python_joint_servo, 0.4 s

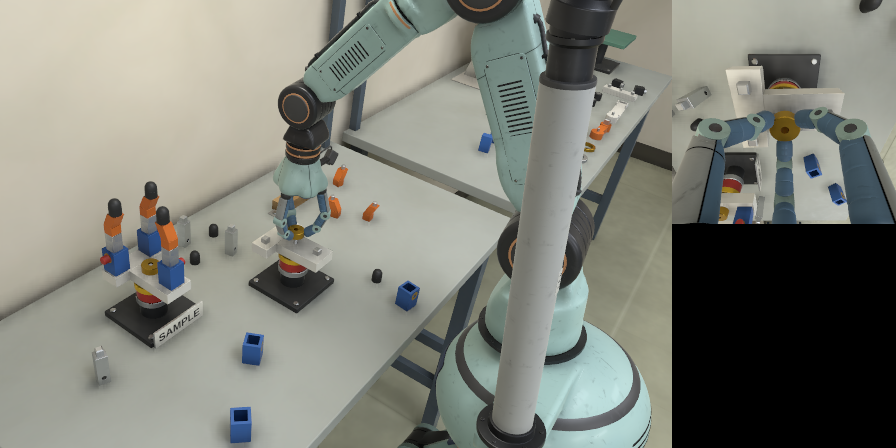R joints -7 12 120 -1 39 -142, 384 49 935, 0 0 -100, -87 50 0, 25, tips 0 -19 146, 18 10 146, -18 11 146. Torso joints 253. Base. Camera -167 821 1609, 43 -70 -57, -81 -58 11
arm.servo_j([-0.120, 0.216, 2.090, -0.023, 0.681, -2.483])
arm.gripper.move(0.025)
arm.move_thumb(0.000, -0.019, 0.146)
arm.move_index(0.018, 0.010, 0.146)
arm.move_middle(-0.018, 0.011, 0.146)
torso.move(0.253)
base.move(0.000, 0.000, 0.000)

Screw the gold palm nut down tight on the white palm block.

arm.servo_j([-0.122, 0.231, 2.093, -0.038, 0.664, -2.469])
arm.gripper.move(0.010)
arm.move_thumb(0.000, 0.002, 0.135)
arm.move_index(-0.008, -0.007, 0.128)
arm.move_middle(0.009, -0.005, 0.127)
